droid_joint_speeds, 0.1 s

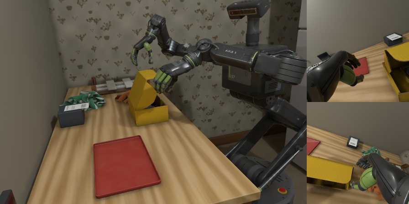R joints 104 44 -65 93 73 -98 72, 543 -209 247, 6 28 -96, 93 -37 -4, 56, tips 15 11 124, 21 82 125, 4 82 125, -13 83 121, -27 85 109. L joints 103 42 -85 104 55 -67 75, 592 112 189, 34 -23 -91, -94 -5 -34, 30, tips 15 -25 124, 21 -69 125, 4 -70 126, -13 -70 122, -28 -71 110. Torso joints 228. Base. Camera 971 932 456, -36 -87 -33, -91 40 -8

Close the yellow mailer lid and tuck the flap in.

[0.17, -0.81, -0.13, -0.78, 0.00, -0.13, -0.58, 0.41, 0.000, 0.000, 0.000, 0.000, 0.000, 0.000, 0.000, 0.000, 0.000, 0.000, 0.000, 0.000, 0.000, 0.000, 0.000, 0.16, -0.06, -0.07, -0.25, 0.23, 0.03, -0.87, 0.69, 0.000, 0.000, 0.000, 0.000, 0.000, 0.000, 0.000, 0.000, 0.000, 0.000, 0.000, 0.000, 0.000, 0.000, 0.000, 0.000, 0.000, 0.000, 0.00]
